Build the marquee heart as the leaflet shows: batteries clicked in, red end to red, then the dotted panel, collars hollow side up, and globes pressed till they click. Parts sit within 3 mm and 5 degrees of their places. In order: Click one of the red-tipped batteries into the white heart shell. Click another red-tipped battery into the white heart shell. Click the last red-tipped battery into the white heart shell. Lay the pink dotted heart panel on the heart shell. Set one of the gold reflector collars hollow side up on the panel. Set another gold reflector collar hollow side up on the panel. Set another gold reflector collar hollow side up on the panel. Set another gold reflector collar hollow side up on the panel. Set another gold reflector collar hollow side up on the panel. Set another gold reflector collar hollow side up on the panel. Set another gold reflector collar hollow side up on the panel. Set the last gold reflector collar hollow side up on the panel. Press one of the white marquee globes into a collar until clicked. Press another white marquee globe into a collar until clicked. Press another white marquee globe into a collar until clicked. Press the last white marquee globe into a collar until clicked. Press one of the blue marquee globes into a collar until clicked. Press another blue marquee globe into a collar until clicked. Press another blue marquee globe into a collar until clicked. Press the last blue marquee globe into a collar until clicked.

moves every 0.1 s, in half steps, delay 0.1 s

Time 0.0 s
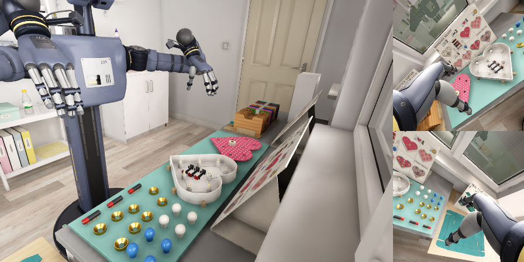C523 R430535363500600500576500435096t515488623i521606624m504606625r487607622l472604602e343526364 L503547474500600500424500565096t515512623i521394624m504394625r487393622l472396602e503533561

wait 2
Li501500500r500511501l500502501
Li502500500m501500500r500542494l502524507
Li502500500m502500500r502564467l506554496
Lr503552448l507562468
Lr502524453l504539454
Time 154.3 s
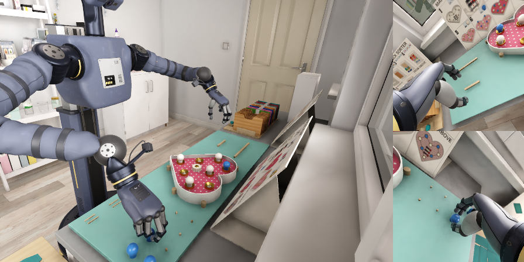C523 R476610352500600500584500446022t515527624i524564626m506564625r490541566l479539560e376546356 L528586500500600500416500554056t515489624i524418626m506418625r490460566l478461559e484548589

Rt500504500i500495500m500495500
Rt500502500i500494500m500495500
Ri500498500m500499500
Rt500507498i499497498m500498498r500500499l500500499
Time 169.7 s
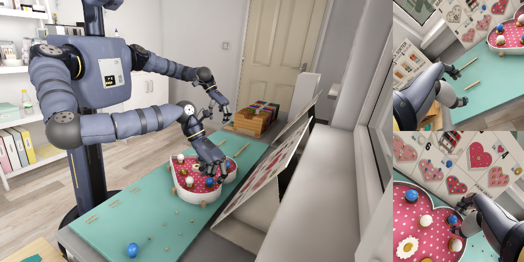C523 R514599398499600502584502446047t514515625i524578625m506576625r490541561l478540555e422554372 L529586500500600500416500554056t515489624i524418626m506418625r490460566l478461559e484548589

R454482445r500498503l500500503
R441494428r500498504l500500502
R435498420i500499500
R433500420500500500500e417480461
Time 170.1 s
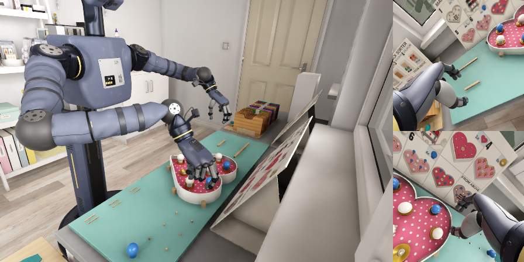C523 R503596383499600502584502446048t515515625i524579625m506578625r490539564l478540558e408552363 L528586499500600500416500554056t515489624i524418626m506418625r490460566l478461559e484548590

R435500420r500501501l501500501e416476465
R435500422498500500500r500501501e416476471
R435500422e418474477
R435500420r500500501
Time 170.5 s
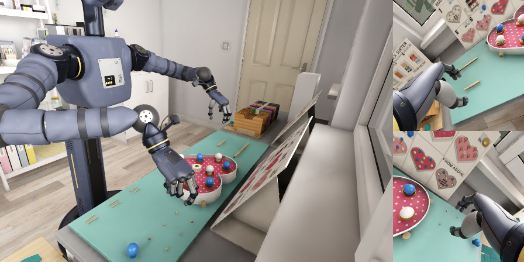C523 R488596365499600501584501446048t515515625i524578625m506578625r490540565l479540559e389546357 L528586500500600500416500554056t515489624i524418626m506418625r490460566l478461559e484548590

R435500420500500498500
R435500422
R435504422
R439510426498500500500
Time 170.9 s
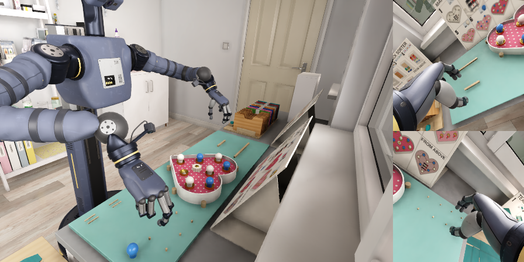C523 R472597346500600501584500446048t515515625i524578625m506578625r490540566l479540559e373540355 L528586500500600500416500554056t515489624i524418626m506418625r490460566l478461559e484548590

R459522449
R480532473
R493524490
R498508498
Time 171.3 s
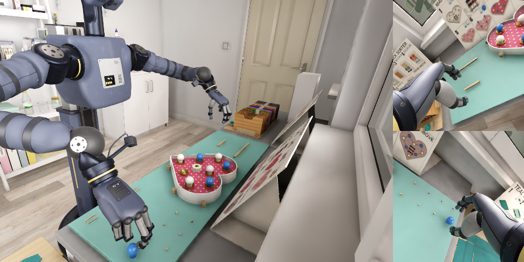C523 R468602340500600500584500446048t515515625i524578625m506578625r490540566l479540559e368539355 L528586500500600500416500554056t515489624i524418626m506418625r490460566l478461559e484548590

hold
hold
hold
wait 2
R500514500t500505500i500495500m500495500
